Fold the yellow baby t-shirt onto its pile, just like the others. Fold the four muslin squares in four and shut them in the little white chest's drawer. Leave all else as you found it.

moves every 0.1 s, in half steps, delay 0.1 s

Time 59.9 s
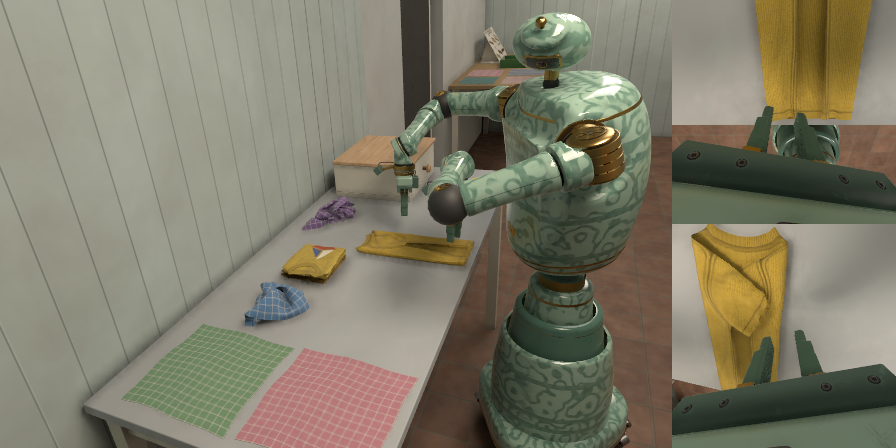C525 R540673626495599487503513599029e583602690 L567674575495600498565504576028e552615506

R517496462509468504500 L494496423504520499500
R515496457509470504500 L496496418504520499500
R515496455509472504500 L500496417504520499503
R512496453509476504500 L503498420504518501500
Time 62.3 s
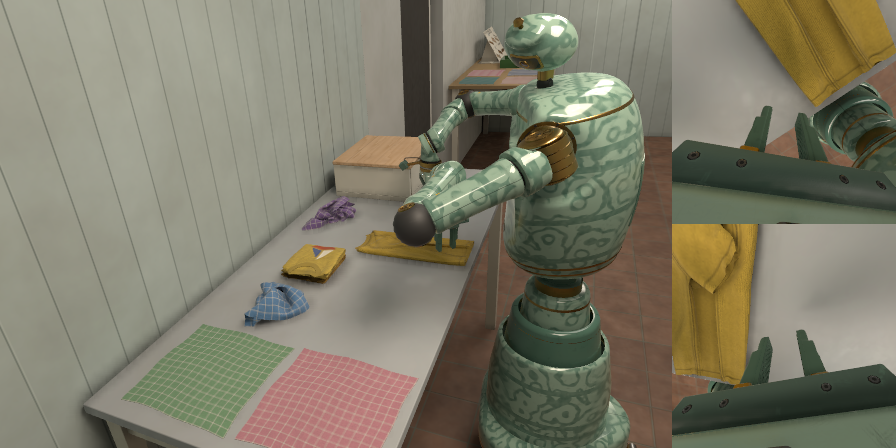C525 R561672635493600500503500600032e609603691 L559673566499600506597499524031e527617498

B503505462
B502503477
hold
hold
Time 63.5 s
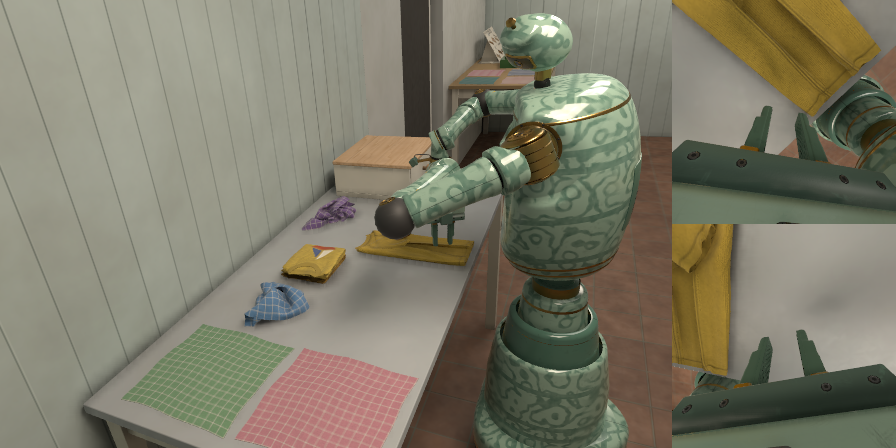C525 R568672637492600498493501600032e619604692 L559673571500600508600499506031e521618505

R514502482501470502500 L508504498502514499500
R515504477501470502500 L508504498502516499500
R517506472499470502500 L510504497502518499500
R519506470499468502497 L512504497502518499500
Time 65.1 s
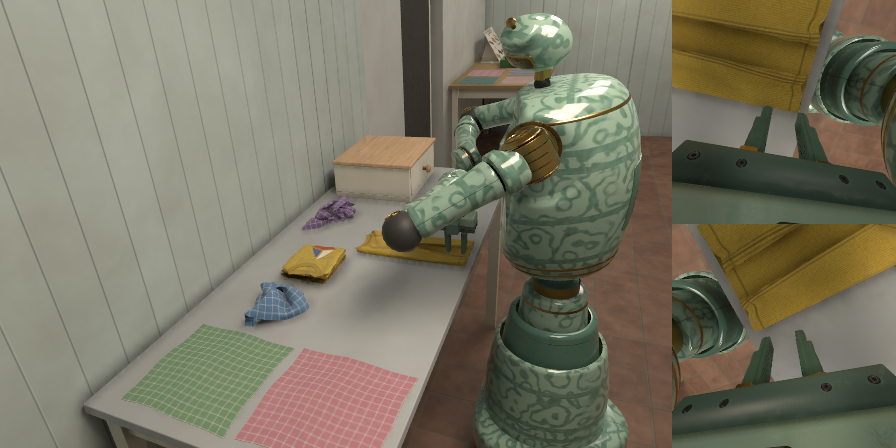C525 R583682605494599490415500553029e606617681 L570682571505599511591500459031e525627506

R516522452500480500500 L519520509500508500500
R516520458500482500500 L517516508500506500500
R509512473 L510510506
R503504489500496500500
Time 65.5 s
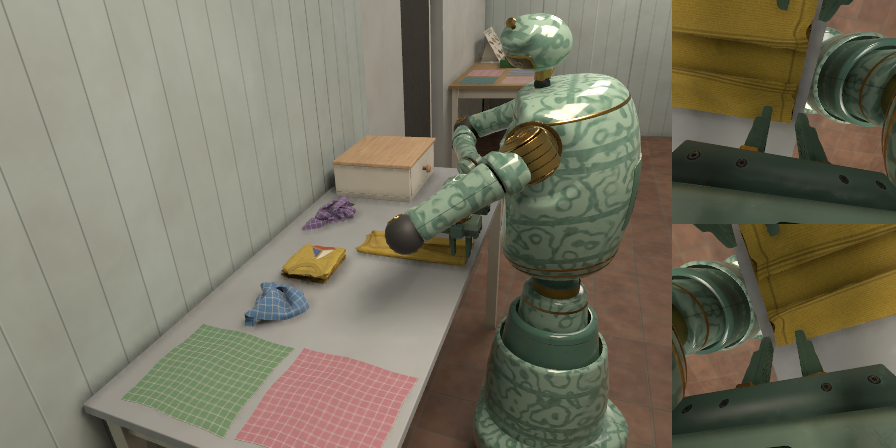C525 R585685598495599489410500544029e600622675 L573685573505599511590500456031e527630509

hold
hold
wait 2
R500506500501500502500 L502506499501500502500
R502516501505500505500 L503516497500500508500
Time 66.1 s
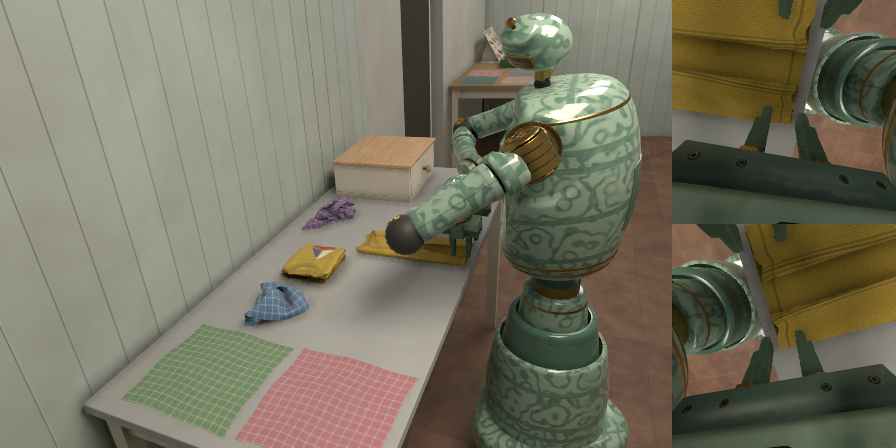C525 R585686598494599489410500544029e600622675 L573686573505599511590500456031e527631509

R504526501510502508503 L505524496499498513500
R506528498513502509500 L506526498500498515500
R504522499 L506522498499498511500
R500512500503500503500 L504512499
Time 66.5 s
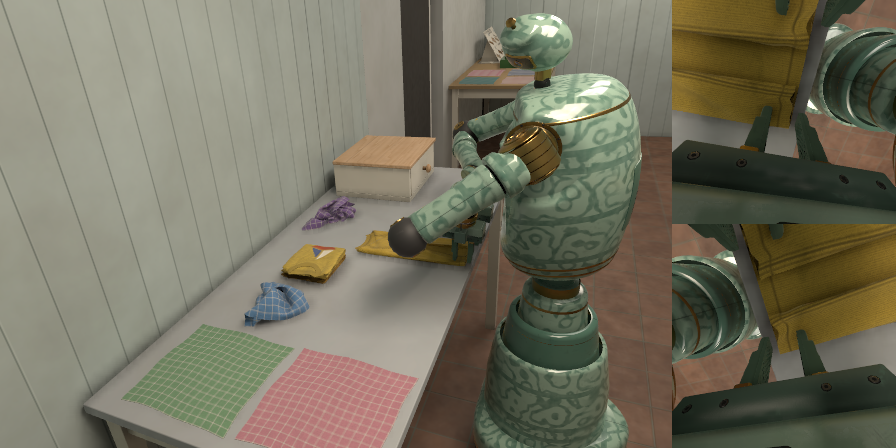C525 R586691598490599496411492544032e599626671 L574691572497599510590508457031e529634511

R500506500 L502506499501500502500
R502504499 L500504500
L500504500
L500504500
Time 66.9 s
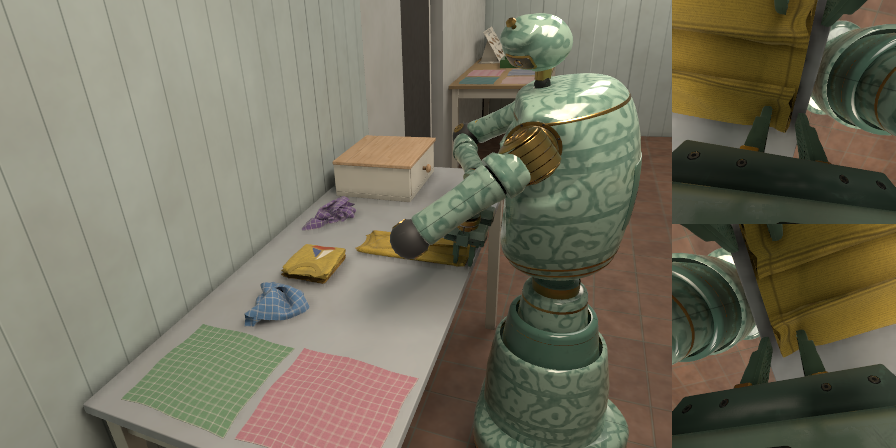C525 R586691598489599497411491544032e599626671 L574692572495599510590509457031e530635511

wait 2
R498504501500500500494 L498504501500500500495
R494504502 L494504502
R493502504500500500495 L491504505500500500495
R493502504 L491502505
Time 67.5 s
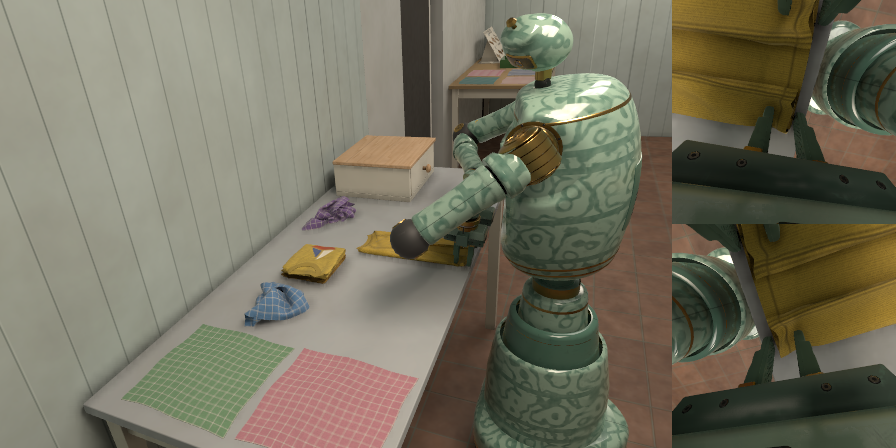C525 R585691599489599497411491544021e599626671 L573692573495599510590509457021e530634511

R493504504500500500494 L493502504500500500495
R493504504 L493504504
R495502504499500498495 L492504502500500500494
R493502504 L492502502
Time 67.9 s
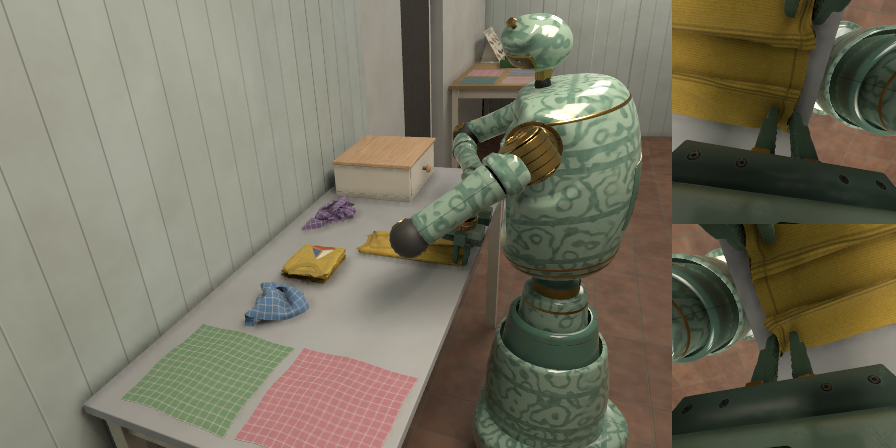C525 R584691599489599497411491544011e599625672 L572692573495599511590509457011e529634511

R494504502500500500497 L494504502499500498497
hold
R498504501500502500497 L498504501
L498502501
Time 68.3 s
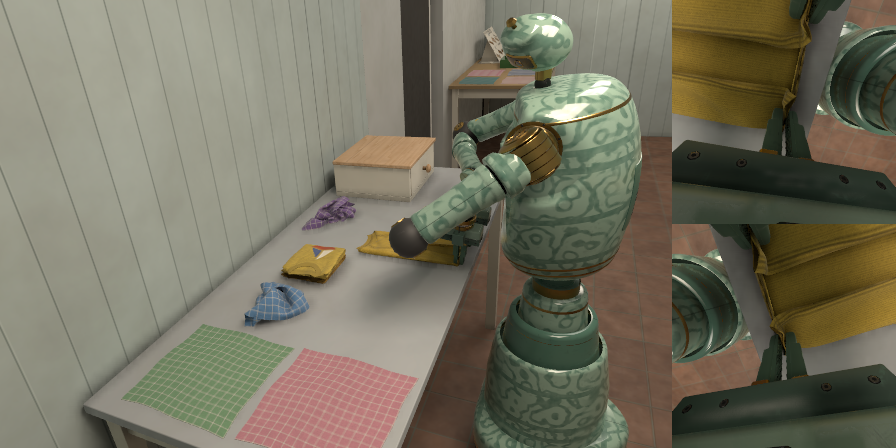C525 R583691599489599497411491544004e599625672 L571692573496599510590508457006e529634511

L498504501500500500495
R501502502
hold
R498504501500500500490 L500502500
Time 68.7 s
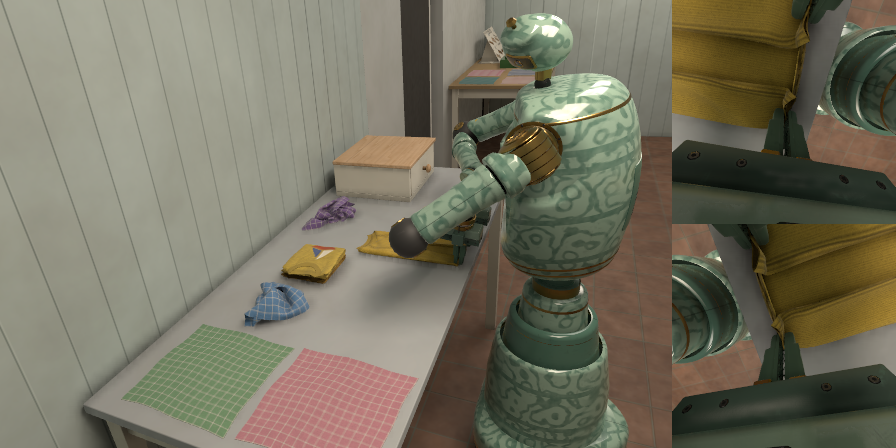C525 R583691599489599497411491544004e599625672 L571692574496599511590509457004e529634511

hold
L500504500
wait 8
R499488502 L498488501
R497472503 L496474501
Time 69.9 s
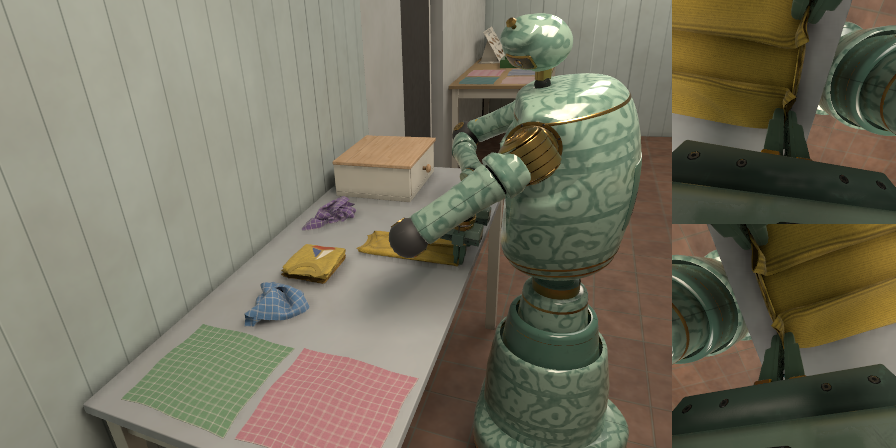C525 R583690600489599497411491545003e599624672 L571691574496599510590509457004e529633511

R493460504 L492462502
R489456505 L488456503
R481454507501498498500 L481452507
R473452509 L474452511498500499500
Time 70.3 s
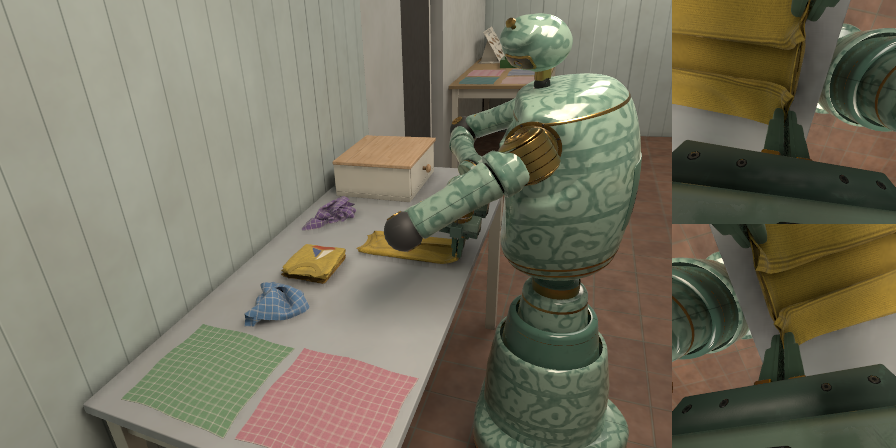C525 R581681601489599497411491544003e596617673 L568682575496599511590508457004e525627513

R464450514499500496500 L465452516497500497500
R457450518496500495500 L457452518496502495500
R448454522496500493500 L448452522496502495500
R440456524496498493500 L441454526496500495500
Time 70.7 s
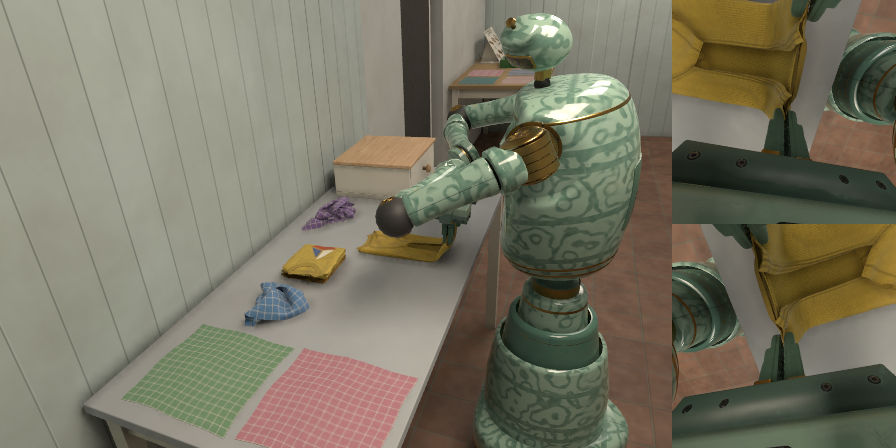C525 R572671604493600495410496544003e595608676 L559672579499600508590504456004e521617513

R431462529496498495500 L434462530498500494500e491474496
R426468533496500495500 L426468533498500492500e496484499
R420476534496500493500 L420474534496500493500
R416480535498500492500 L417480537496500495500
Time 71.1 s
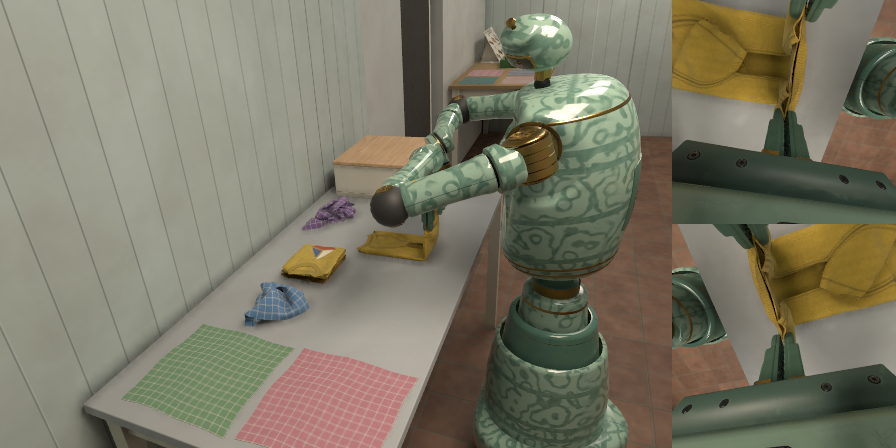C525 R559665610497600492410501544003e595603677 L546665585504600506590499457004e519612514

R414490536498500494500 L417490537498502494500
R414500536496498495500 L417500537498502494500
R418510533496498495500 L419510537498500494500
R423520531496500495500 L422518534496500495500
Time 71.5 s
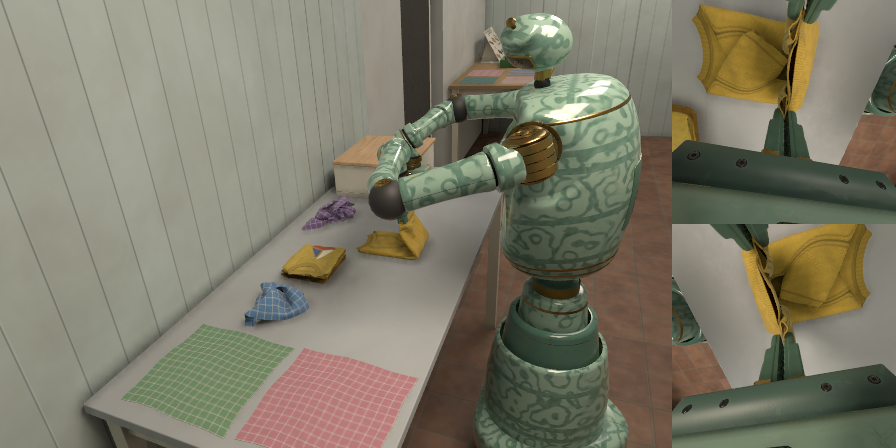C525 R541663618503599490410507543003e591603673 L529664592510599504589493456004e519611519

R429528530496500495500 L428524532496500495500
R437534527498500494500 L436532530498500494500
R446538523498500494500 L447538525498500494500
R453542519499500496500 L454542521499500496500
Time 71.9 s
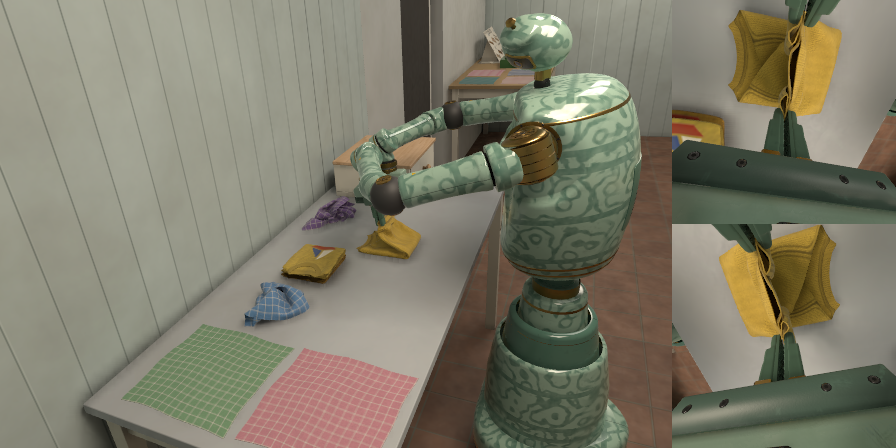C525 R526669625509599487410513542003e585607664 L514669599516599502589487456004e522614529

R463546516499498496500 L461544517497500497500
R470546512499498496500 L471546514497500497500
R479546508499500496500 L480546510497500497500
R485544506499500496500 L485544506499502496500
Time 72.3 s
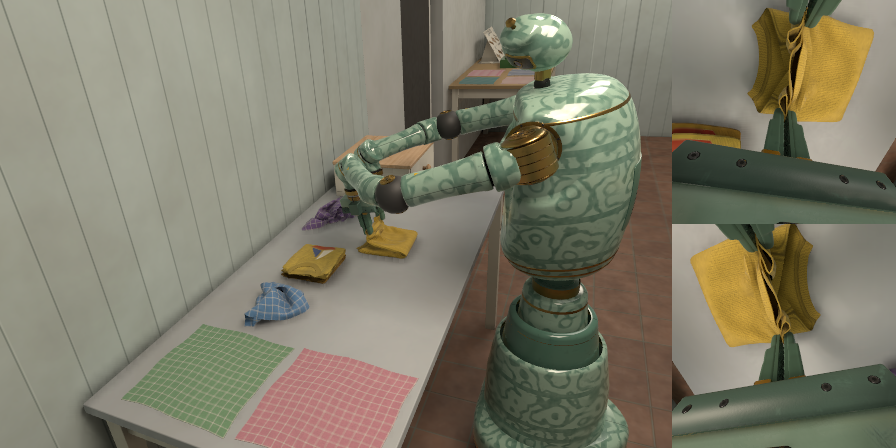C525 R518679628513598484411518541003e580612655 L506680603520598500588482456004e526617538

R493542504499500496500 L491540505499502496500
R496536501499500496500 L497536503
R500522500 L499522502498500501500
hold
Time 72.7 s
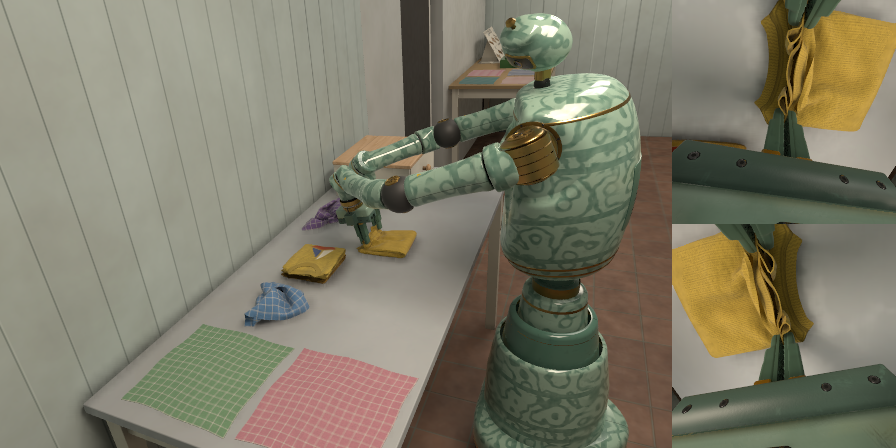C525 R517686629516597483411521541003e578616648 L505687603522598499587480455004e529620543

hold
hold
hold
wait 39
R500496500500500500514 L502494499499500498514
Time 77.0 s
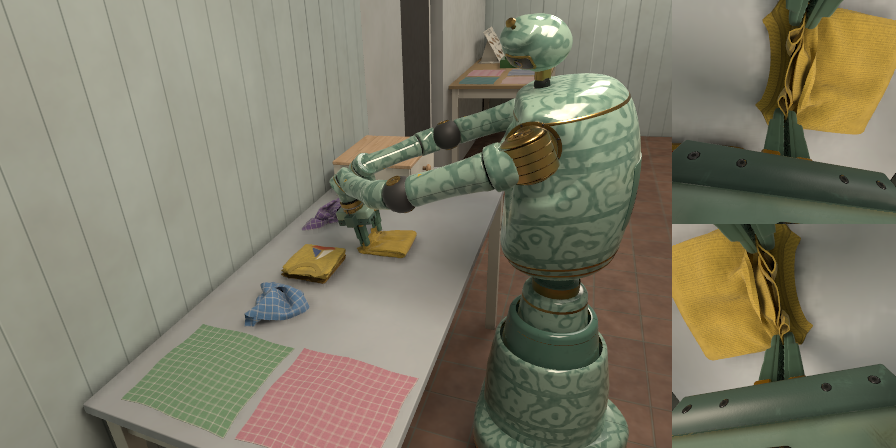C525 R517687629515597484411521541003e578616648 L505687603522598498587480456004e529620543

R498492501500500500518 L500490500499498498518
R497492503501500502500 L499490502502498501500
R495494504502500506500 L495494504504500505500
R489496505505500511500 L489498505505500511500
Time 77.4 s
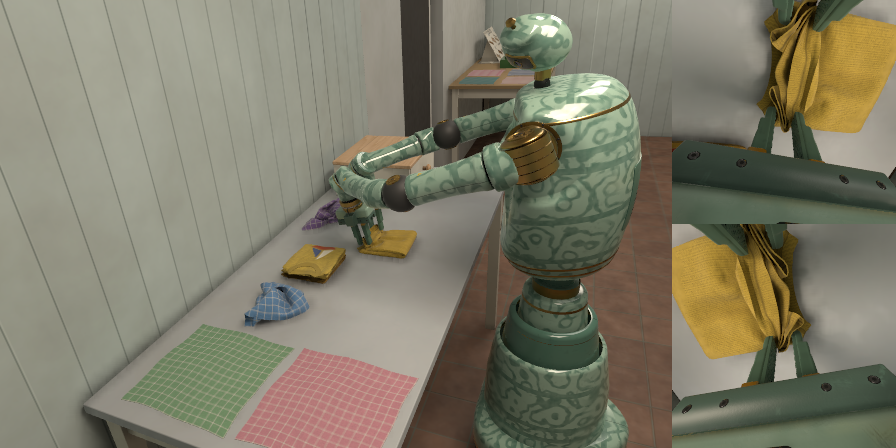C525 R516686629514598484411520541021e579615649 L505686604522598499588480456022e529619542

R481498507507502517500 L482500509509498516500
R478500510508502521500 L478500510509498518500
R478500510510502520500 L478500510510498520500
R478500510510502520500 L480500510510498520500
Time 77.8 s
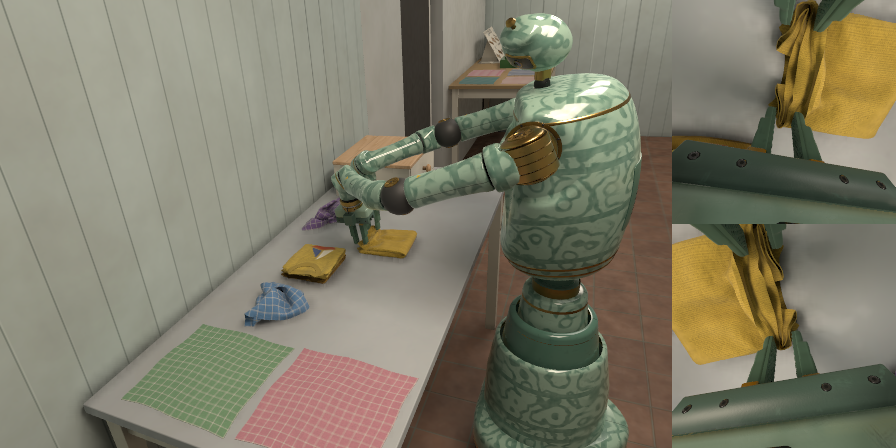C525 R512686631502599489410507543021e580615653 L500686606510599505590493456022e527620539

R480494510510502520503 L482496509509498518503
R489474505506502515500 L489474505506498515500
R500450500503500510503 L500450500505498509503
R515434494500500506500 L514434492502500508500
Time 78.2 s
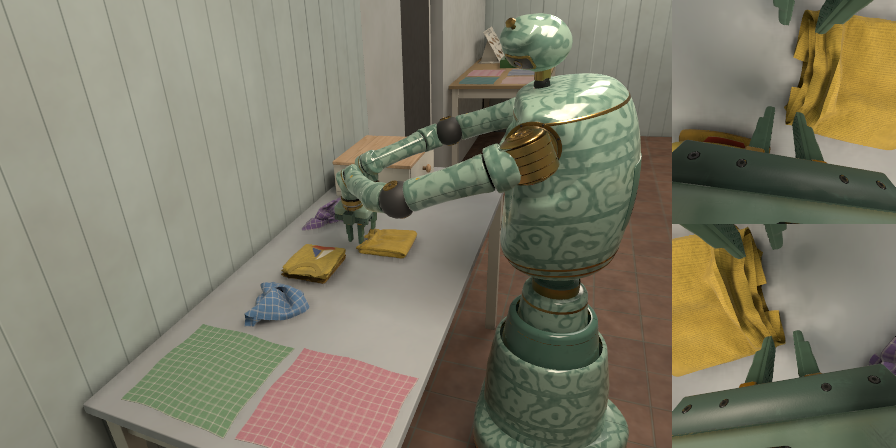C525 R509682633490599495410493544027e582613658 L497683607498599510590506457027e525619534

R529432486498500507504 L527432484498500507504
R553446475493500504500 L553448473493500504500
R575464465485500500503 L575466465487500499503
R588480459485500498500 L590482459485500498500
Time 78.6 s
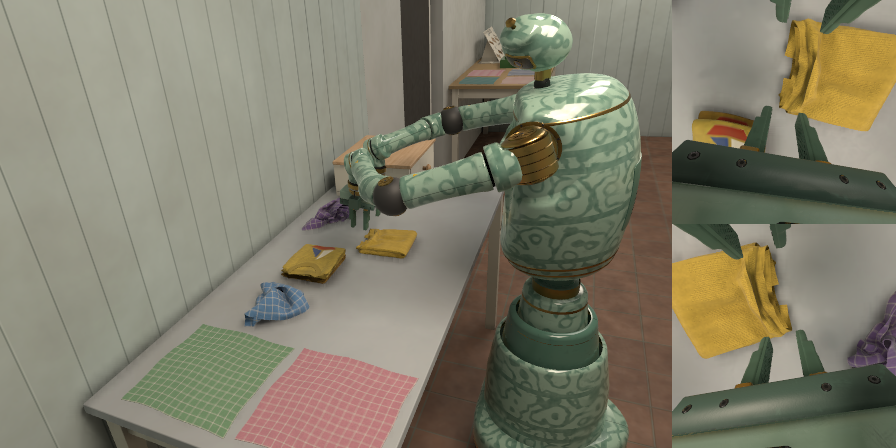C525 R519670628486599491411491544034e589608670 L507670602494600507590508457034e521613527

R590488459487498499500 L591488461487500499500
R589494461489498499500 L587494462489500499500
R583498463489500499504 L583496463491500496504
R572500468491500498500 L572498468491500496500
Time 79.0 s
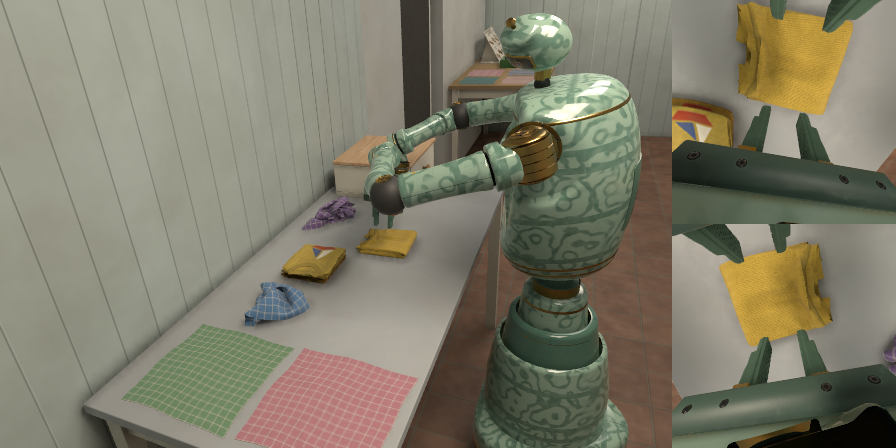C525 R535668620485598484411494544038e598609678 L523668595494600500590506457038e520610523

R559500474493498498500 L561498473
R537500484 L537498484496500499500
hold
R502500499499500498500
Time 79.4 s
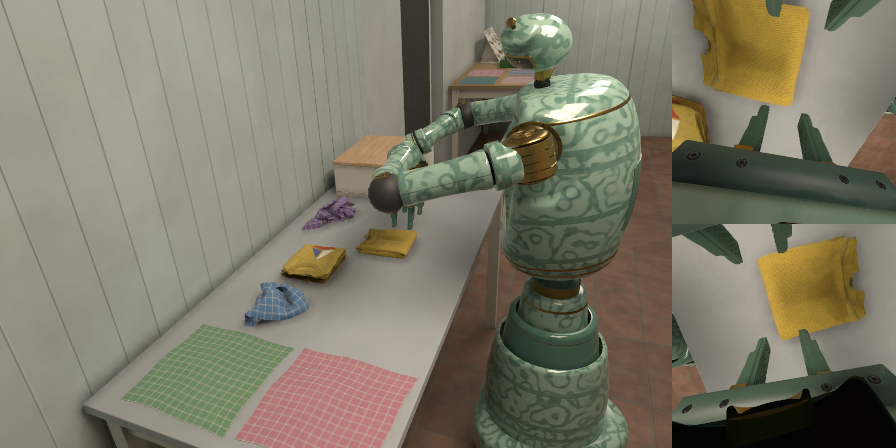C525 R545668616486597480410496544038e601610680 L533668591494600497590504457038e519609522

R500500500
L502502499
R502510499e494502502 L502512499e495496504
R500528500e491518505 L502530499499500498500e485496506
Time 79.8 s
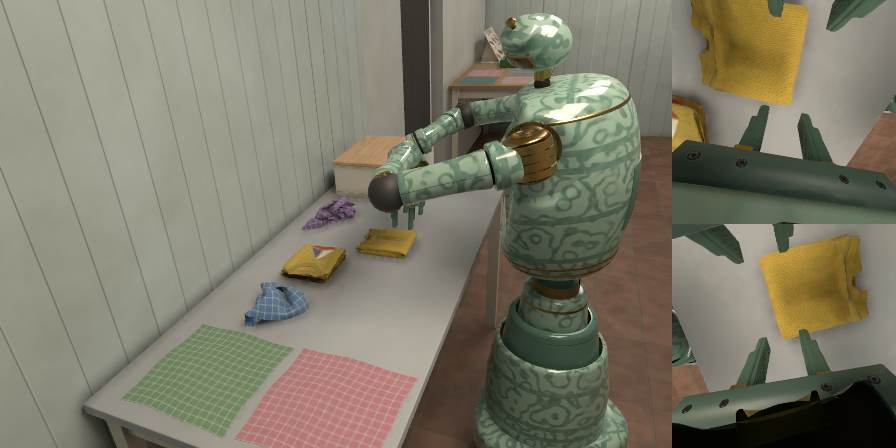C525 R545668616486597480410496544038e601610681 L533668591495600497590503457038e519609523

R500546500499500498500e489538507 L500544500e482504509
R500552500e489546507 L500550500e482514509
R500546500e490544509 L500546500e482516509
R502536499e489538511 L501538498e482512509
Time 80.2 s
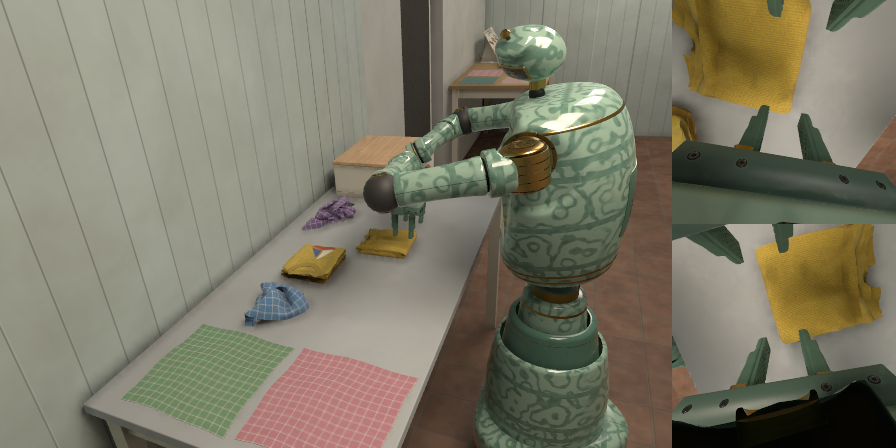C525 R545678616487597480410498544038e598619682 L533678591495600496590503457038e515611525

R502520499501500502500e489524511 L501520498e484500509
Le491490506
hold
hold
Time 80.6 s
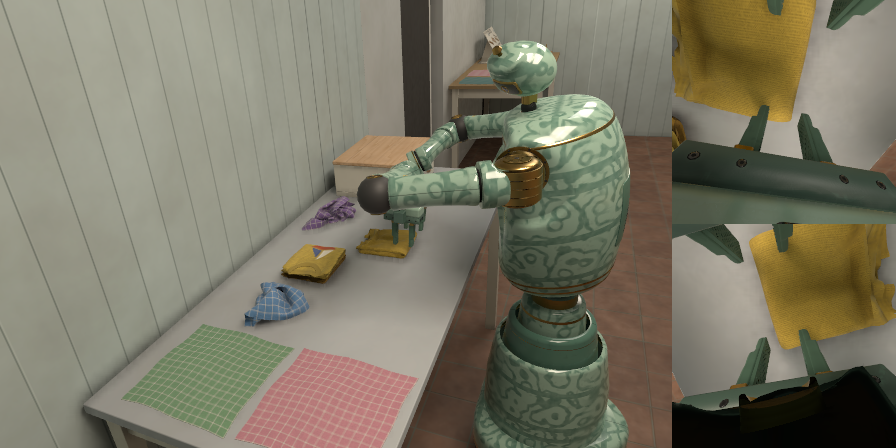C525 R545681616486597480410496544038e597622684 L533681591495600497590503457038e513610526

hold
hold
R500506500 L500506500501502502500
R498516499503502503500 L500516500502502506500
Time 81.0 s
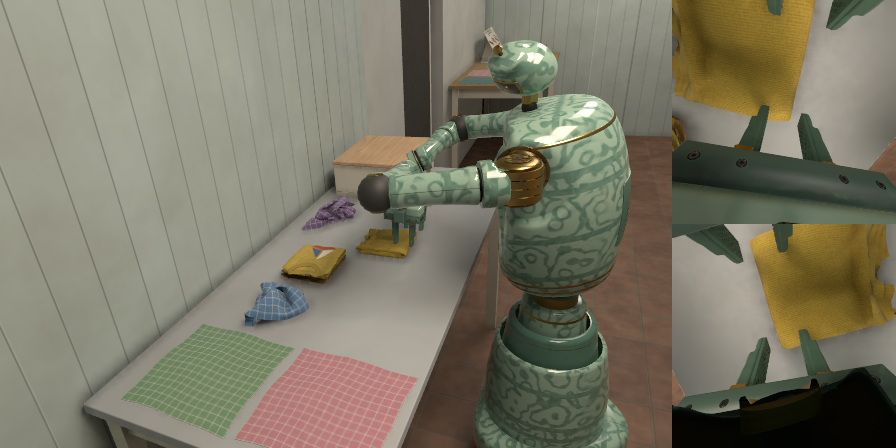C525 R545682616486597480410497544038e597622683 L533682591495600497590503456038e513611526

R495526497504502505500 L499528498502500506500
R495530495504502505500 L498532499502500506500
R495528497504502505497 L498532499502502508497
R495528497504502505500 L500530500502502508500
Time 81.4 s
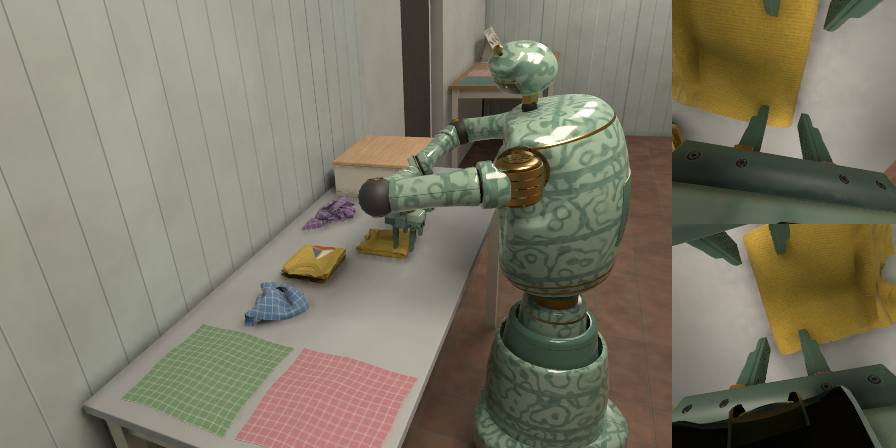C525 R544687615483597482411493545037e596626682 L532688591491600498590507456038e514615526

R495524497 L502524499502500506500
R498516499502500501500 L500508500
R500508500 L501500498
R500506500
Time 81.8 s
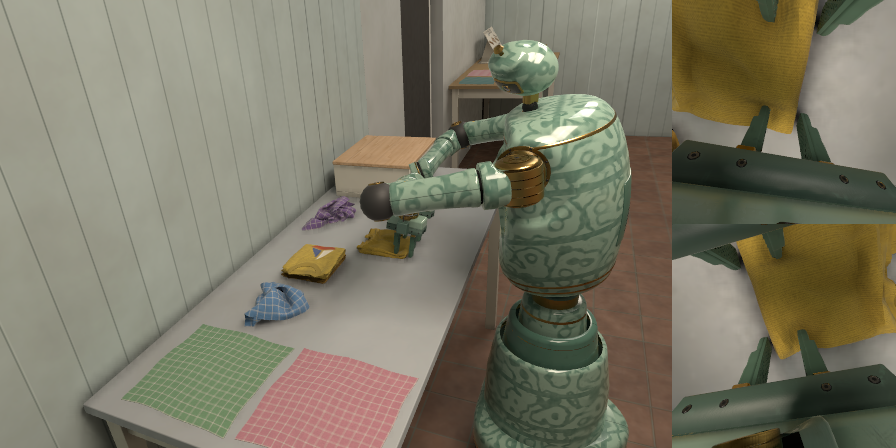C525 R543690615481597485412489545035e596627681 L532690591487599499589511456036e514616527

L500504500
R502504499 L500504500
hold
hold
hold
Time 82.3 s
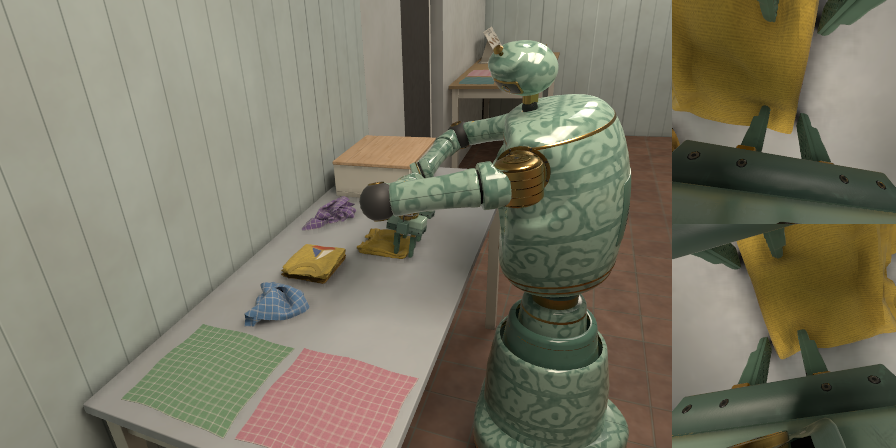C525 R543690615480597485412489545035e596627681 L532691591487599499589511456036e514616527

hold
R499504502499500498495 L498504501498500499495
R495504504 L494504502
R493504504500500500490 L492504502499500498493
R493504504 L492502502
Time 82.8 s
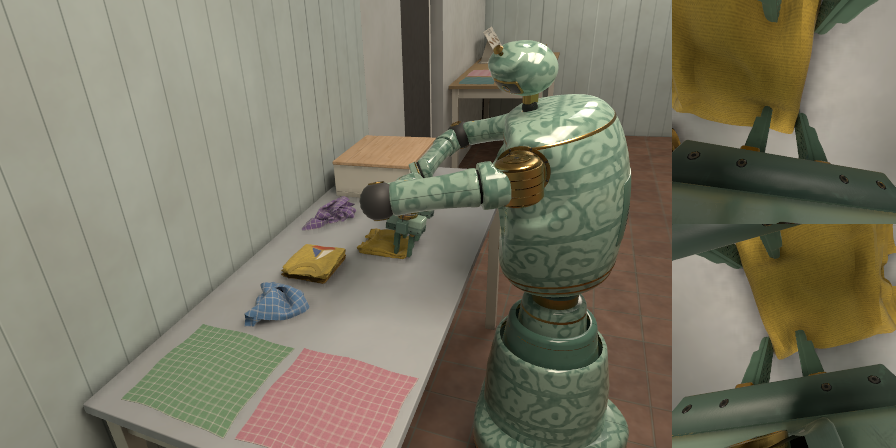C525 R542690616480597485412489545024e596627681 L531691591487599499589511456024e514616527

R493504504499500498494 L492504502500500500494
R493504504 L490504503
R495504504499500498493 L492504502498500499493
R493504506 L492502502
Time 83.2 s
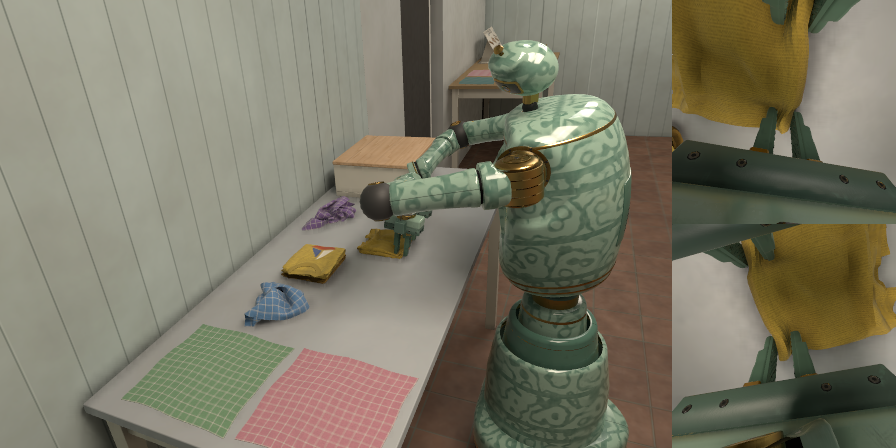C525 R541690616481597485411490545013e596627681 L530690592487599499589511456013e514616527

R495506505500500500495 L494504502500500500495
L496504501500500500500
hold
R499504502
R499504502499502498495 L498504499500500500495
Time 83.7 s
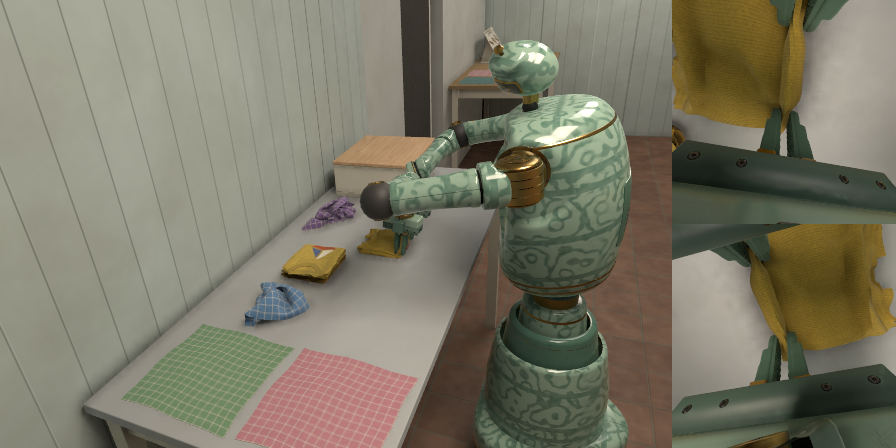C525 R540690616480597485411489545009e596627681 L530690592487599499589511456009e514616527

R501506502499502498495 L498504499500500500495
R501506502500500500500
hold
hold
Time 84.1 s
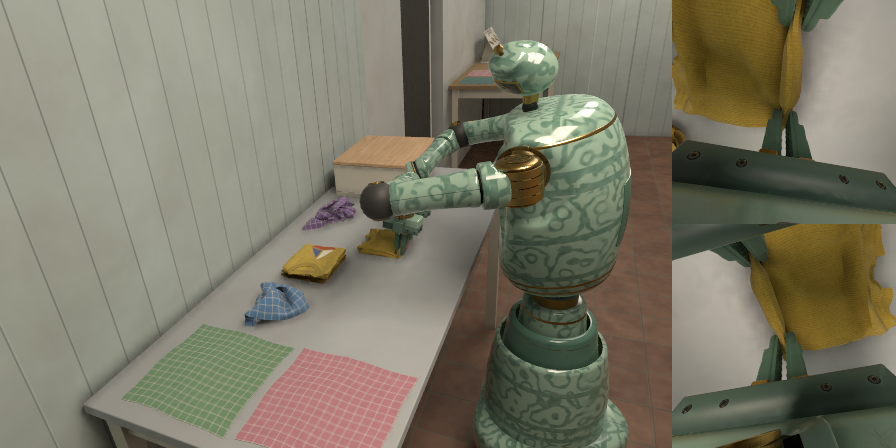C525 R540690616480597484412489546007e596627681 L530690592487599499589511456007e514616527

hold
hold
L498502499
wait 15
R499490502499498496500 L496488501498498499500
R495474505499496496500 L492472502497496497500
R491460506497496497500 L488458503495496495500
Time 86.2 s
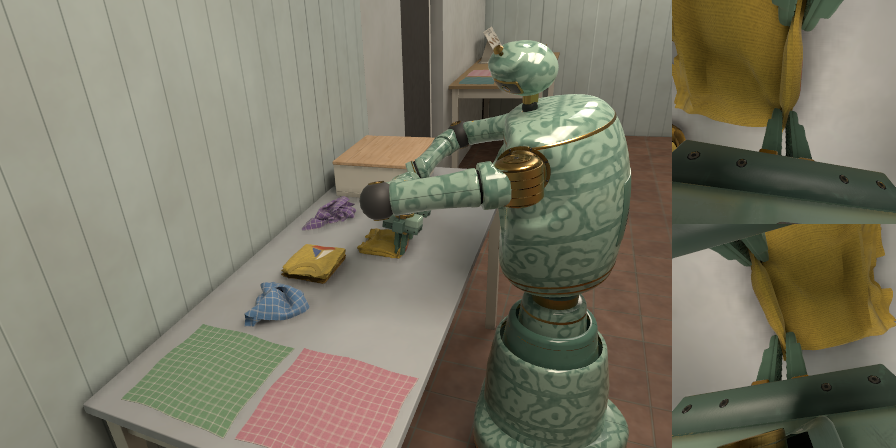C525 R540688617482597484411491545007e595625681 L529688592488599498589510456007e514614527

R491450506497494497500 L488450503495496495500
R489446507496494495500 L485446506495496495500
R484444509496496495500 L482446509495496495500
R476444511496498495500 L475444513495498495500
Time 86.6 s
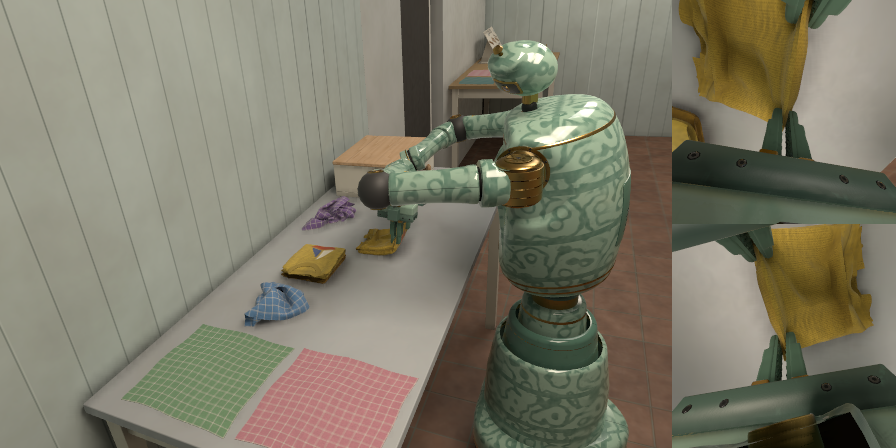C525 R537677619485597480409495541007e594619682 L526677594492599494591505459006e514606529

R471444514496500495500 L471444514495502497500
R467444515496504495500 L467444515497504497500
R467444515496504495500 L465444516496504495500
R474444511495506495500 L466444513495506495500
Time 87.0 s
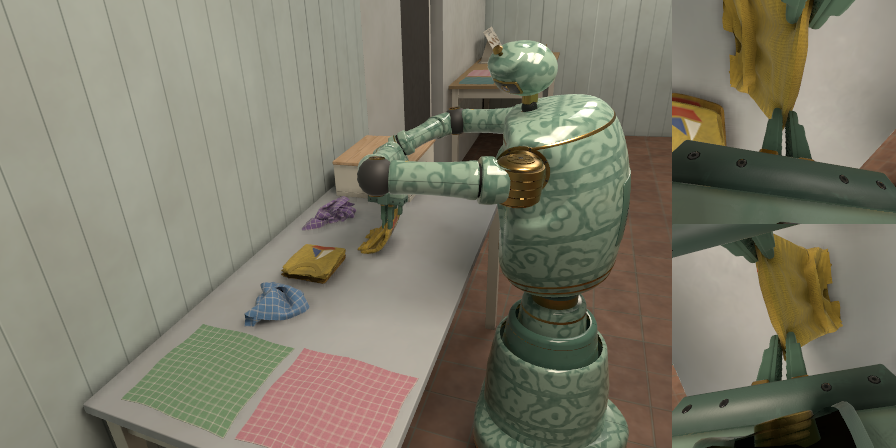C525 R531666621488597478410499543007e591612681 L520666597495600492590501457006e514599531

R481442507495510495500 L470442512495510495500
R486442504495514495500 L476442511495512495500
R490444501495514495500 L477444506495514495500
R491446498495514495500 L480448503495514495500
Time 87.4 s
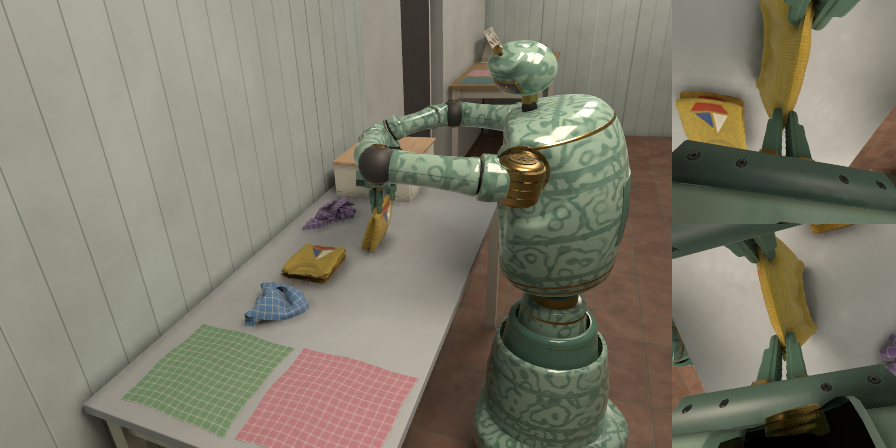C525 R527653623490596474414505551007e590605680 L513653600498599488586495450006e516593534

R493450496495514495500 L482450503495514495500
R495456495495512497500 L486456502495512497500
R496462495495510497500 L488462501497510497500
R499476498 L494478500
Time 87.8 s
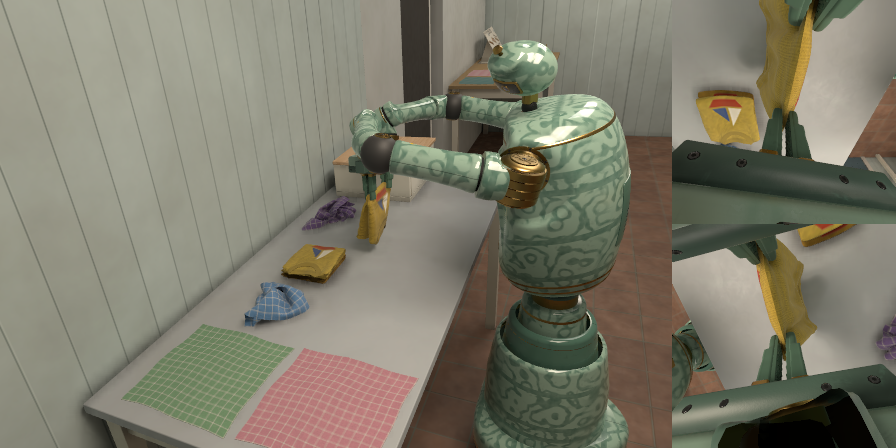C525 R525644622490595471419509558007e589599679 L510643600500599485581491443006e518588537

hold
hold
hold
hold
